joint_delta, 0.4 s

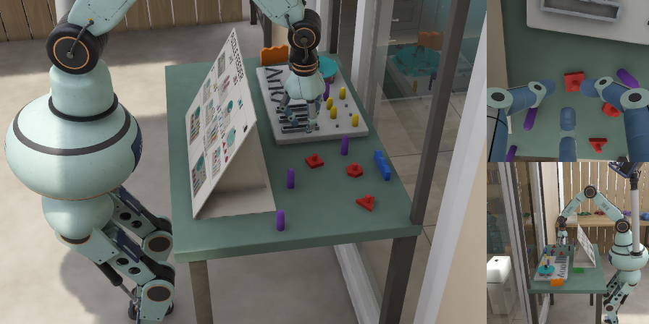R joints 11 31 101 3 38 8, 491 -96 108, 3 1 -100, 93 -37 3, 30, tips 0 -23 147, 20 12 147, -20 11 147. Torso joints 284. Base. Camera 219 -1295 978, 7 77 -63, 99 -12 -3

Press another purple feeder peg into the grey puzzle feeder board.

R600500529514488540501t500500500i500500500m500500500 B500500500
